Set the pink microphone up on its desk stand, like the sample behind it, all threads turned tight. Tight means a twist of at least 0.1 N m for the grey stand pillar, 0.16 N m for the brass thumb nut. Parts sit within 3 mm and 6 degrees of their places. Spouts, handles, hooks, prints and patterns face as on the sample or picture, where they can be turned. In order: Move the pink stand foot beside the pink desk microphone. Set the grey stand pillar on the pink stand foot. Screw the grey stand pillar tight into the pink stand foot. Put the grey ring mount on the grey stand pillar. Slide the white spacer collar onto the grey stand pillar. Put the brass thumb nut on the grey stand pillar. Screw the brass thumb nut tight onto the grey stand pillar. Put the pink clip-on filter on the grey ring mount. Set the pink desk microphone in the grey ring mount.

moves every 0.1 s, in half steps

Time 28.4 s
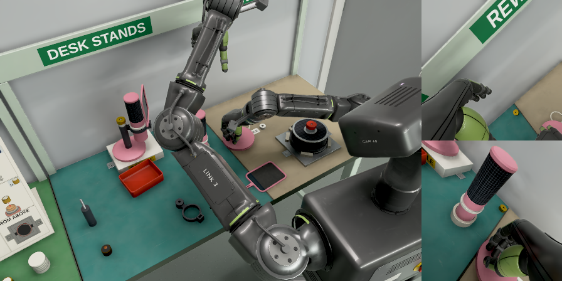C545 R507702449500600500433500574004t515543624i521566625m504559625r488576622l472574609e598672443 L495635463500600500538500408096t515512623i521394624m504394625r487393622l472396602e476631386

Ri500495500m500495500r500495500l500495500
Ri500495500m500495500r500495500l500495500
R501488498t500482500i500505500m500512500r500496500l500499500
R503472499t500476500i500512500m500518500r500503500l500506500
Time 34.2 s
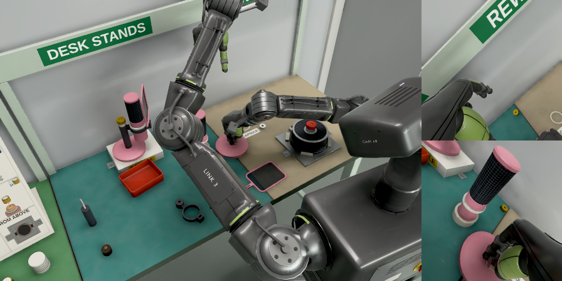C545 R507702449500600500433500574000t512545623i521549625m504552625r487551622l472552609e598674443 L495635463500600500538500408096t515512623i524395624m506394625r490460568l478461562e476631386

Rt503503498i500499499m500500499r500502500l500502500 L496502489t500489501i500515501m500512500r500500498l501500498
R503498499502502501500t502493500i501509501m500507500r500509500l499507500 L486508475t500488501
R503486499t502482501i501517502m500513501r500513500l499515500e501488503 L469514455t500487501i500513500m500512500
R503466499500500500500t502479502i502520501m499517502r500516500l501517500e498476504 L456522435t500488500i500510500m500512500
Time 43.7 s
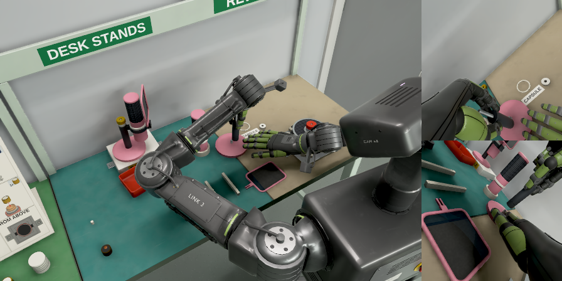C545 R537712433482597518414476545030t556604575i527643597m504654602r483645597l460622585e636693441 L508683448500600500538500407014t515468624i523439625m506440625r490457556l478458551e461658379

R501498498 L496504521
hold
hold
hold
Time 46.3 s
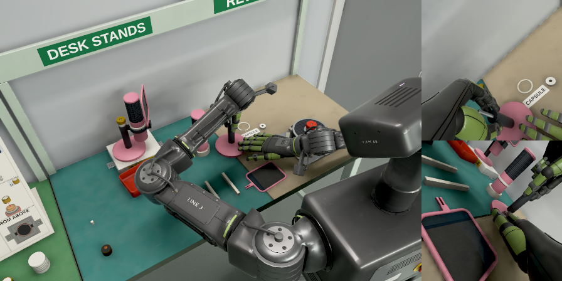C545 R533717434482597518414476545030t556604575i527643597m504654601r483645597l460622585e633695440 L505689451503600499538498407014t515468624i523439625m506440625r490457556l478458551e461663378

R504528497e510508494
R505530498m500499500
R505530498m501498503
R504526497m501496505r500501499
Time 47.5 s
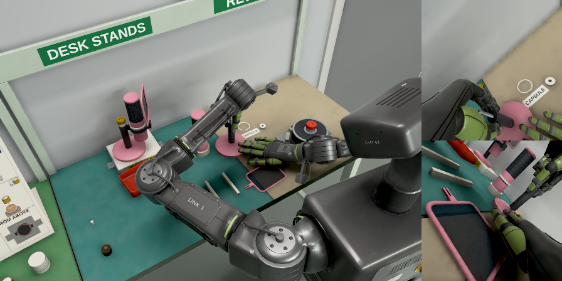C545 R533721434476595521416469544034t556604575i527647592m504659595r482646596l460622585e637698437 L505689451503600499538498407014t515468624i523439625m506440625r490457556l478458551e461663378

Ri501489511m502487515r500497501
Rm502486515r500497502
Rm502486515r500499499 L500498500500504500500
R506530496i501491510m502485516r500498500 L500500500500524500500
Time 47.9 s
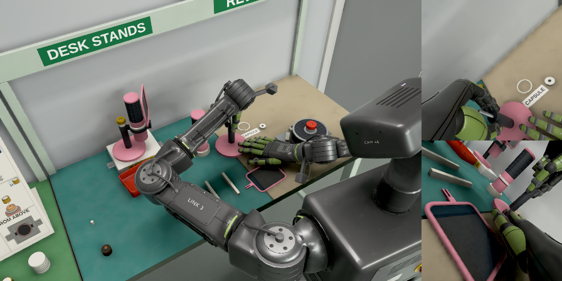C545 R533720434475595521416468544033t556604575i527646593m504658596r482645595l460622585e637698437 L505689451503600499534498406014t515468624i523439625m506440625r490457556l478458551e460663377

R506534496i501491510m502485516r500498501 L500502500500548500500
Ri501490511m502484517 L500502500497576501500
R508534497m503483518r501498503 L500500500497596501500e480504470
R508536497i501489512m503482519 L500498500500602500500t502483494i498511495m499510495
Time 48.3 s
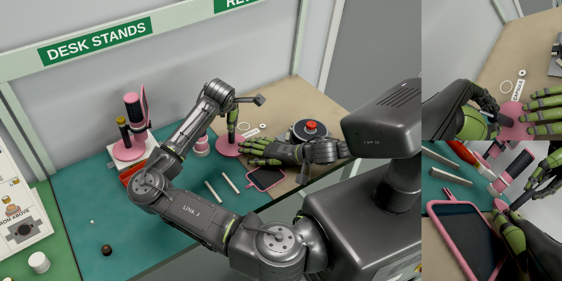C545 R533721434474594522416467544034t556604575i527647592m504658595r482645595l460622585e638699437 L505690452501600496475497403014t516468624i524439626m506439625r490457556l478458551e457664372

Rm503481520 L502498501501602498500
Ri501488513m502480521r501498504 L502498501501602498500
R506536496i501487514m502479522r501497504 L502498501500604500500
R506538496m502477523r500497504 L503498499500606500500
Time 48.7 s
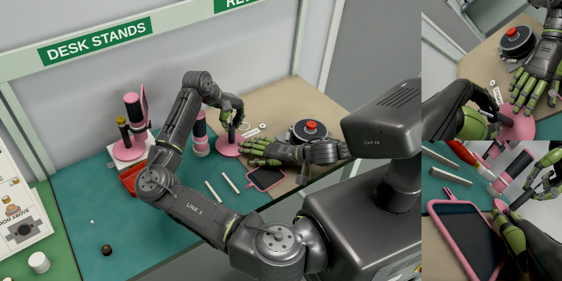C545 R532721434473594522417466544033t556604575i527646593m504658596r482646596l460622585e638699437 L505690452499600497415497448013t516468624i523439625m505440625r490457556l478458551e460667377

Ri500486515m502476523r500498503 L504498500500612500500e554474566
R509538496i500485516m503475524 L505500498500606500500t501489497i499506498m500506498
Rm503474524r501498503 L504498497500586500500t500498500i500501500m500501500
Ri500483517m503473525r501497504 L504498497501552498500t500501500i500498500m500497500
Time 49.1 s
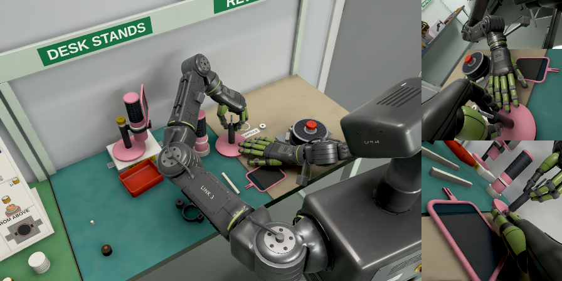C545 R532721434473593523417465543033t556604575i527646594m504657597r482645597l460622585e638700436 L506689452498600498401498514016t515471625i523439625m505441625r490457556l478458551e472662390

Rm503472525 L499496497504504497500t500503500i500495500m500495500
Rm503472525 L496496498504460497500t500506499i500491500m500489500r500501501l500501501
Rm503472524 L494498499503430499500t500511499i500488501m500487501r500501502e443518444
R509542496m503471524 L497498501500412504500t500509500i501490501m501489501r500501505l501502505
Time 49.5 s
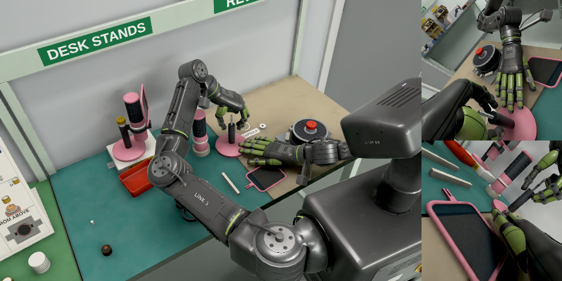C545 R532721434472593523417465543032t556604575i527645595m504656599r482644598l460622585e638700436 L505689451499600500402499480035t515479624i523429625m505429625r490458557l478459552e467664384

Ri500483516r501498501 L505498503495408513500m501494500r500501504l501501504
Rm503470524 L512502508490416520500t500501500r500501507l501501506
Rm503469524 L513504513485432521500e504466506
Rm503469525 L510506512485454517500r500501505l500501504
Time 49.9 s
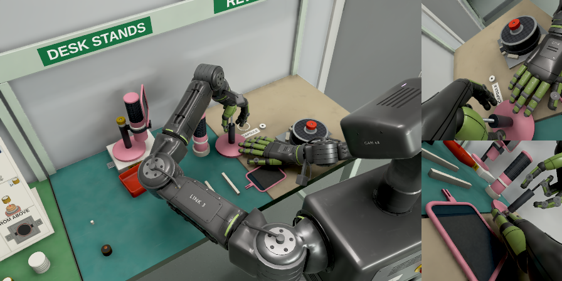C545 R532720435472593523417465543031t556604575i527644596m504655600r483643598l460622585e638700436 L507689453487598488429483432042t515482624i524425626m506425625r490459564l479461558e462660380

L505502507491478509500r500500502l500500502
L501500503498492504500
Ri500483515r500500501
hold
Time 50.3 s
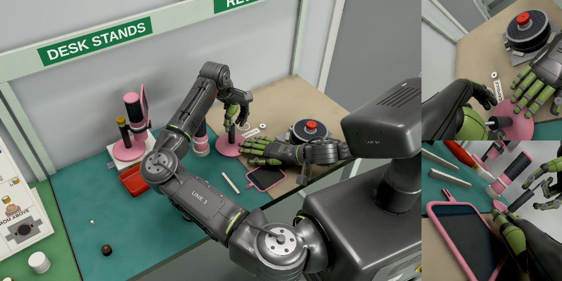C545 R532720435472593523417465543031t556604575i527644596m504655600r482644598l460622585e638700436 L507690453486598485434479428042t515482624i524425626m506425625r490460566l478461559e464658381

L499500502
Ri500482515m503469524
L501500507
L504502518
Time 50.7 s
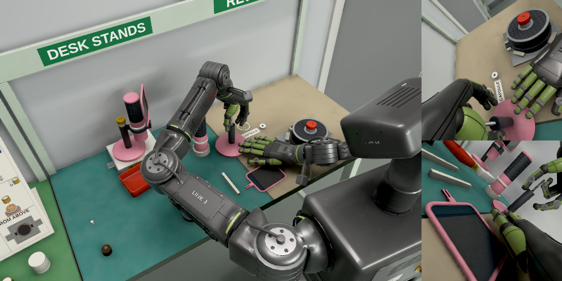C545 R532720435472593523417465543030t556604575i527643597m504655600r482644599l460622585e638700436 L507690454486598485434479428042t516482624i524425626m506425625r490460566l478461559e464658382

L503502524
Rr501500500 L500500527t499498500
R512544495i500482515 L503500526t498494500
Rr501501499 L512500526t498492500
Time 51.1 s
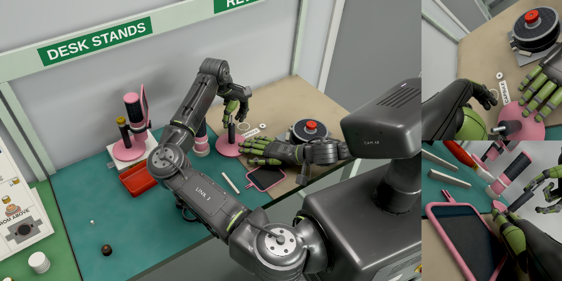C545 R532720434472593523417465543030t556604575i527643597m504655600r483644599l460622585e638700436 L507690459486598485434479428047t514488625i524425626m506425625r490460566l478461559e467658385

L521500520t500491500
Ri500482515r500501499 L526500511t502491500
R512544495i500482516 L527500500498500499500t504492500
L524500492
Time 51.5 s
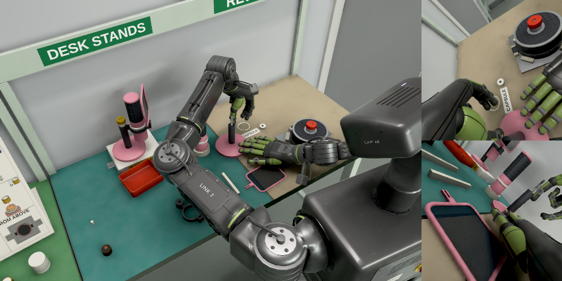C545 R532720435472593523417465543030t556604575i527643597m504655600r483645598l460622585e638699436 L513690461486598484434479428038t514478624i524425626m506425625r490460566l478461559e470658388

L515500483500500500500t504498500
Ri499483515 L507500477t501503500
L498498477t500504500
L490500479t499505500
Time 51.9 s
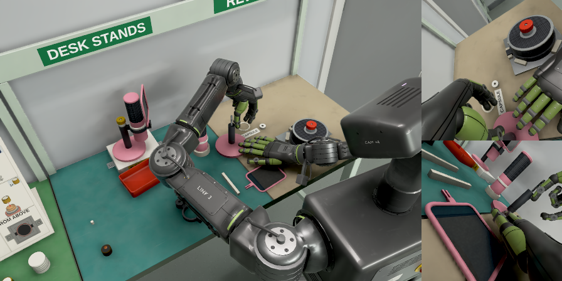C545 R532720435472593523417465543030t556604575i527643597m504655600r483645598l460622585e638699436 L514690456486598485434479428035t517476624i524425626m506425625r490460566l478461559e468659386

Rm504470524 L481500484t498507500
L473500491t497509500
L470500501t496509500
L470500510t493509500
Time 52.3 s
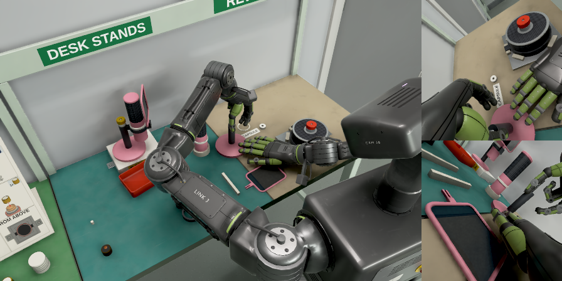C545 R532720434472593523417465543030t556604575i527643597m504655600r483645598l460622585e638699436 L510690454486598484434479428044t520484624i524425626m506425625r490460566l478461559e466659383

L478500520t491505500
Ri500483515 L489500526t492500500
L503500526
L511500523t498496500
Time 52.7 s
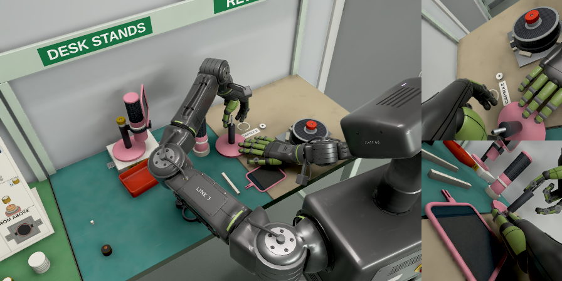C545 R532720434472593523417465543030t556604575i527643597m504655600r483645598l460622585e638699436 L508691459486598484434479428047t511488624i524425626m506425625r490460566l478461559e468659386

L518500518t500495500
Re487498504 L522500509t502494500e512492511
L524500501t503495500e506494505
L522500491t505495500e501498503
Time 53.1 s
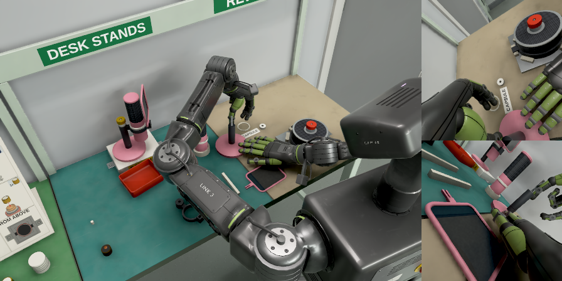C545 R532720434472593523417465543030t556604575i527643597m504655600r483645598l460622585e638700436 L513691461486598485434479428041t510481624i524425626m506425625r490460566l478461559e470658388

L515500483t506497500e494502495
L507500477t506499500e485502486
L497500476t504501501
L489500477t503504501
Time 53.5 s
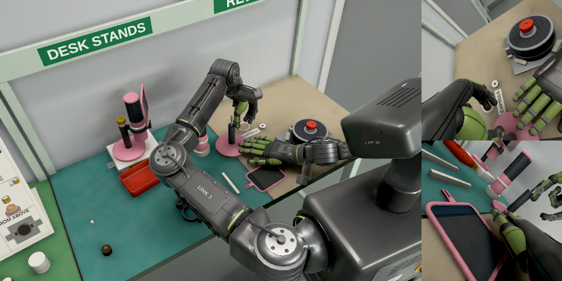C545 R532720435472593523417465543030t556604575i527643597m505655600r483645598l460622585e638700436 L514691456486598485434479428035t517476624i524425626m506425625r490460566l478461559e468658386

L479500483t501506501
L474500489t499507501
L471502499t497508501
L472502511t495508500
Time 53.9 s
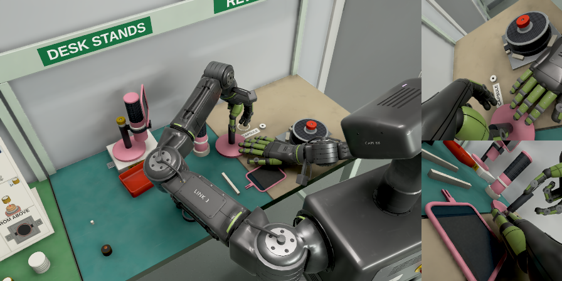C545 R532720434472593523417465543030t556604575i527643597m504655600r483645598l460622585e638700436 L510691454486598484434479428043t522483625i524425626m506425625r490460566l478461559e465659383

L478500520t492505500
L489500526t491501499
L502500528t493497499
L510500525t495495499
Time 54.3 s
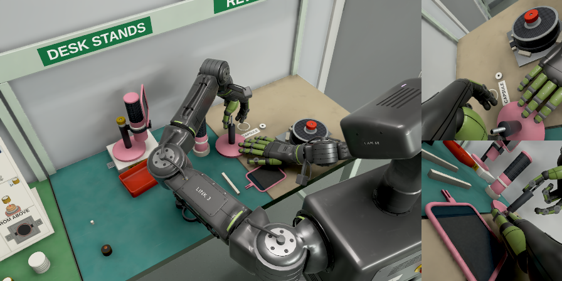C545 R532720434472593523417465543030t556604575i527643597m504655600r483645598l460622585e638700436 L508691459486598484434479428048t512488624i524425626m506425625r490460566l478461559e467659385

L518500518t498493499
L523500512t500492500
Ri499484515 L526500502t503493500
L523500494t505494500
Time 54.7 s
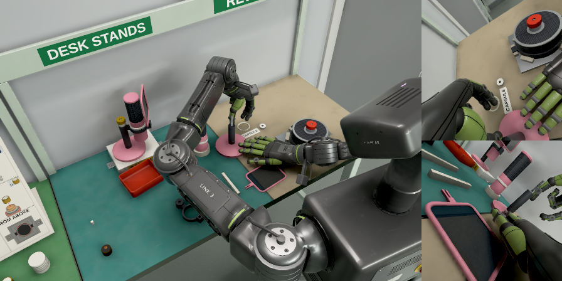C545 R532720434472593523417465543030t556604575i527644597m504655600r483645598l460622585e638700436 L513691461486598485434479428040t510480624i524425626m506425625r490460566l478461559e470658388

L518500491t506497500
Ri499484514 L514500494
Ri499485514 L510500498t502501500
Ri499484514 Lt500502501
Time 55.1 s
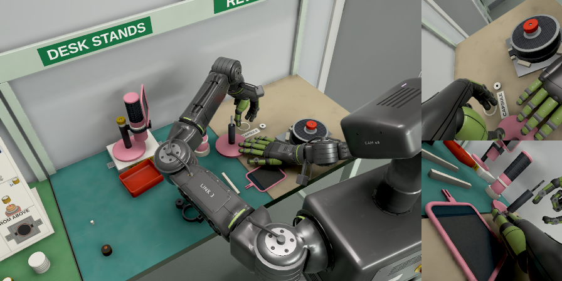C545 R532720434472593523417465543030t556604575i527644597m504655600r483645598l460622585e638700436 L516691460486598485434479428039t515479624i524425626m506425625r490460566l478461559e471658388

Lt500503501
hold
Ri499484514 Lt500501500
hold
L499500502
L498500504
hold
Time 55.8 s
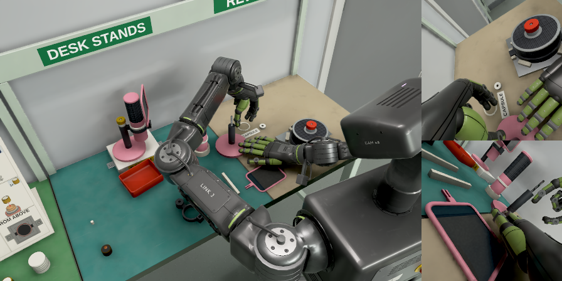C545 R532720434472593523417465543030t556604575i527643597m504655600r483645598l460622585e638700436 L515691460486598485434479428042t515482625i524425626m506425625r490460566l478461559e471658389

hold
L500500500
L497500496
L495498493
L494498490
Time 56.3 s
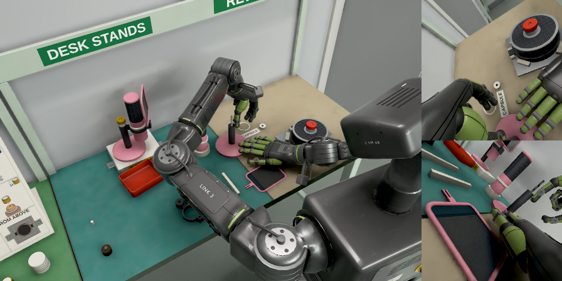C545 R532720434472593523417465543030t556604575i527643597m504655600r483645598l460622585e638700436 L515691459486598485434479428041t515481624i524425626m506425625r490460566l478461559e470659388

L494498490
L494500490
Ri499484515 L495500488
L495500488t500505500
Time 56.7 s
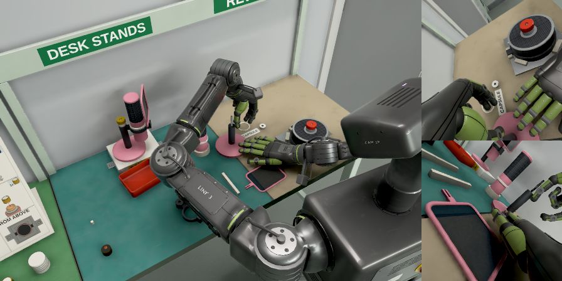C545 R532720434472593523417465543031t556604575i527644597m504655600r483645598l460622585e638700436 L514691457486598485434479428036t516476624i524425626m506425625r490460566l478461559e469659386

L492500489t500507501
Ri499483515 L489500490t499509501
L487500491t498510501
L486500493t496509500
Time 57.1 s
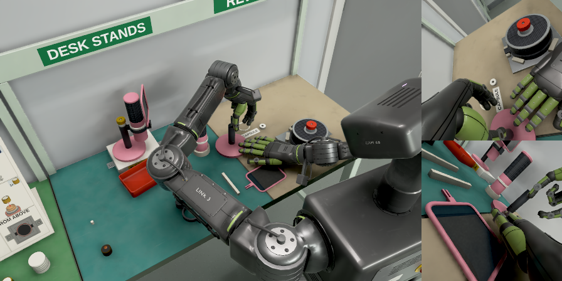C545 R532720434472593523417465543030t556604575i527644597m504655600r483645598l460622585e638700436 L513691455486598484434479428040t518480625i524425626m506425625r490460566l478461559e467659385

L486500497t495508500
L485500499t494506500
L484500501t494504500
L486498506t494502500
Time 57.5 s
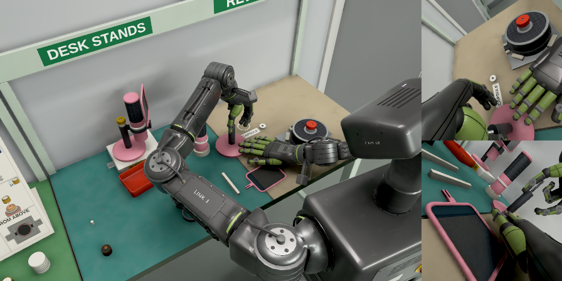C545 R532720434472593523417465543030t556604575i527643597m504655600r483645598l460622585e638700436 L510691454486598484434479428047t516487625i524425626m506425625r490460566l478461559e465660383

L487498509t495499499
L489498508t496497499
L493500510t497495499
Ri499484514 L495500513t498495500
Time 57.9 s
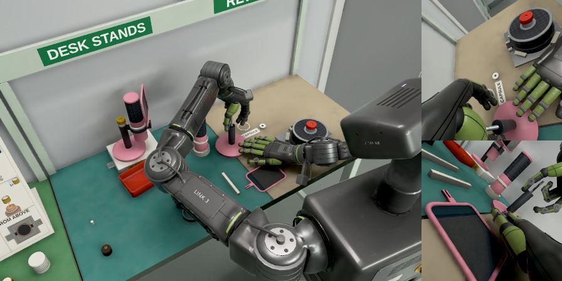C545 R532720434472593523417465543030t556604575i527643597m504655600r483645598l460622585e638700436 L508691456486598484434479428047t513487624i524425626m506425625r490460566l478461559e466660384

L498500513t499494500
L500500513t500493500
L503500513t501492500
Ri500484514 L505500512t501492500
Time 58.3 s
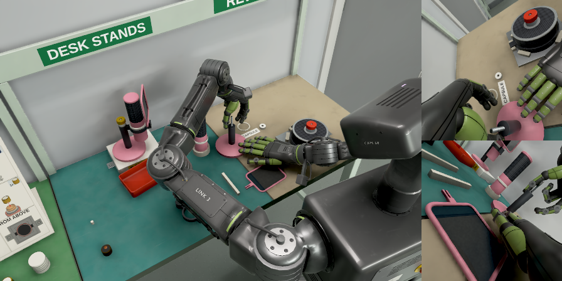C545 R532720434472593523417465543030t556604575i526643597m504655600r483645598l460622585e638700436 L508691458486598485434479428045t511485624i524425626m506425625r490460566l478461559e467659385

L508500511t503491499
L511500510e507492508
L512500508t505493499
L512500506
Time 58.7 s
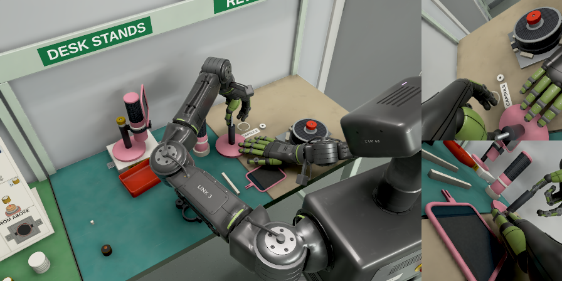C545 R532720434472593523417465543030t556604575i527643597m504655600r483645598l460622585e638699436 L509691460486598485434479428039t512479624i524425626m506425625r490460566l478461559e469658387

Rm505470524 L513500505t506497500
L514500503
L513500500t505500501
L511500496t503502501
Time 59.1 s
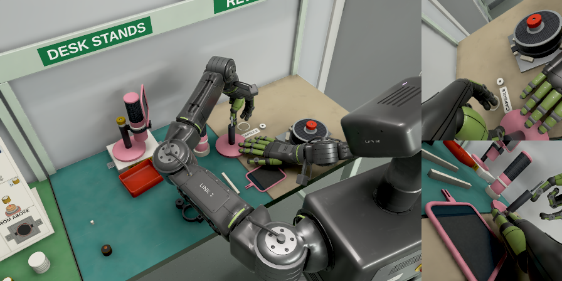C545 R532720435472593523417465543030t556604575i527643597m505655600r483645598l460622585e638699436 L512691461486598485434479428037t517477624i524425626m506425625r490460566l478461559e470658388

L510500494t500504501
L508500493t498504500
Ri499484514 L506500492t497505500
Rm504469524 L505500491t498505500
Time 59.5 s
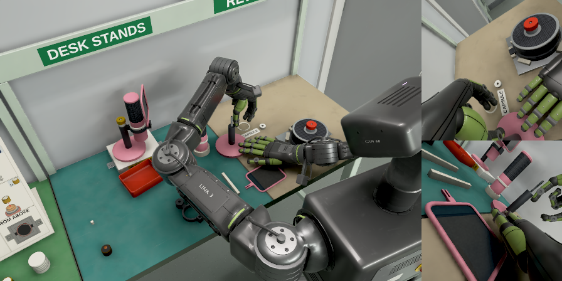C545 R532720435472593523417465543030t556604575i527643597m505655600r483645598l460622585e638699436 L514691459486598485434479428038t515479624i524425626m506425625r490460566l478461559e470658388

L503500490t499505500
L499500488t500506500
L496500487
L494500486t500508501
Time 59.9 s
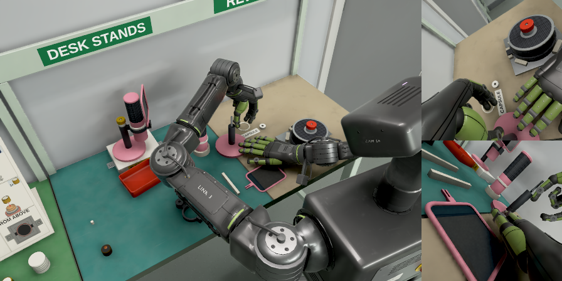C545 R532720435472593523417465543030t556604575i527643597m505655600r483645598l460622585e638699436 L514691457486598485434479428037t515477623i524425626m506425625r490460566l478461559e469658386

L492500489t500510501
L488500489t499511501
Rm503469524 L487500491
Ri498484514 L485500495t496509501
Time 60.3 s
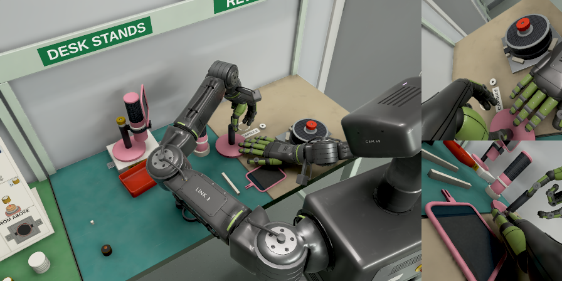C545 R532720434472593523417465543030t556604575i527643597m504655600r483645598l460622585e638699436 L513691454486598484434479428043t518483624i524425626m506425625r490460566l478461559e467659385

L485500499t495506501
L484500501
Ri499485514 L486498502t495500500
L487498504t495498499
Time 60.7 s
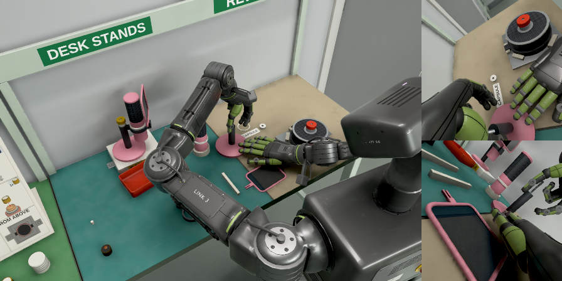C545 R532720434472593523417465543030t556604575i526643597m504655600r483645598l460622585e638699436 L510691454486598484434479428048t515489625i524425626m506425625r490460566l478461559e465659383

L490500506t496496499
L491500509t497495499
L493500510t498494499
Rm505470524 L494498512t499494499
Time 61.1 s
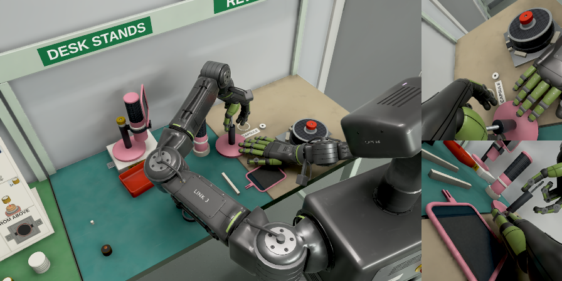C545 R532720434472593523417465543030t556604575i526643597m504655600r483645598l460622585e638699436 L508691456486598484434479428047t513487624i524425626m506425625r490460566l478461559e466659383

Ri500485514 L497498514t499493500
L502498514t500493500
L504500513t500492500
L505500512t501491499
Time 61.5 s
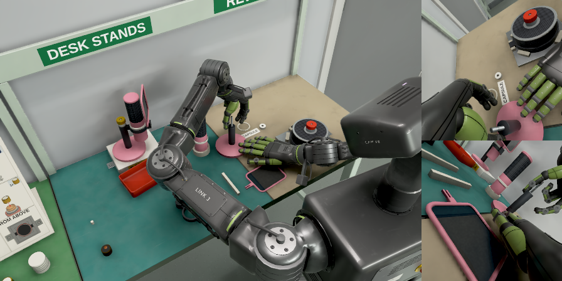C545 R532720434472593523417465543030t556604575i526644597m504655600r483645598l460622585e638699436 L507691458486598484434479428046t512486625i524425626m506425625r490460566l478461559e467659385

L509500513t501490499
L512498513t503490499
L512498511
Ri500484514 L514500507t505492499
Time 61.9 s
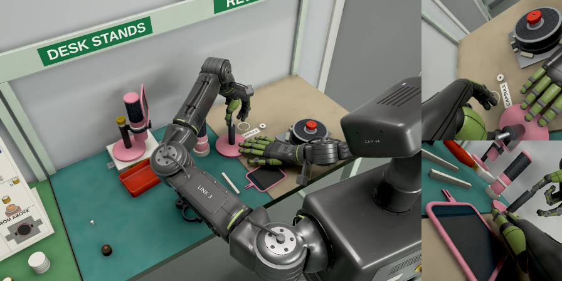C545 R532720434472593523417465543030t556604575i527644597m504655600r483645598l460622585e638699436 L509691460486598485434479428038t512478624i524425626m506425625r490460566l478461559e469659387

L514500503
L513500502t505499500
L511500501t503501500
L510500498t500505501
